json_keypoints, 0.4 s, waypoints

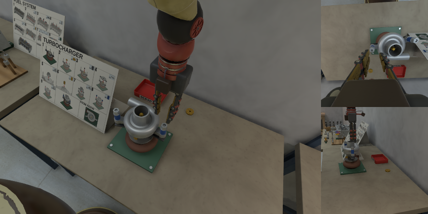R 426 -340 267, 0 -1 -100, 42 91 0, 34. Base. Camera 115 -308 672, 63 -4 -78, 5 -99 9
{"arm": {"points": [425.2, -339.0, 386.5, 414.4, -364.3, 266.7, 436.8, -315.4, 266.4]}, "base": [0.0, 0.0, 0.000]}

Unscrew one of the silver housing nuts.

{"arm": {"points": [414.9, -345.3, 337.9, 404.1, -370.6, 218.0, 426.5, -321.7, 217.8]}, "base": [0.2, -0.2, 0.000]}
